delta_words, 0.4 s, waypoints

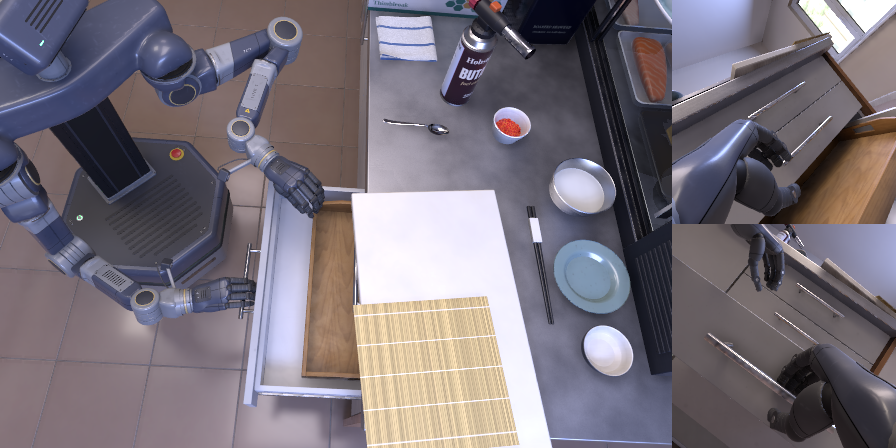R -156 1167 334, 73 67 15, 66 -74 12, 30, tips 15 24 124, 21 69 125, 4 69 125, -13 70 122, -27 72 109. L -10 1009 489, 53 70 -47, -52 71 47, 30, tips 15 -24 125, 21 -69 126, 4 -69 126, -12 -70 122, -27 -72 109. Camera 1637, 6 91 41, 100 -6 0

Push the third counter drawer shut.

R right 101 near 5 cw 5 tipleft 2 open 1t500500500i501500500m500501500r500504500l500500500 L right 0t500500500i499500500m500500500r500500500l500500500
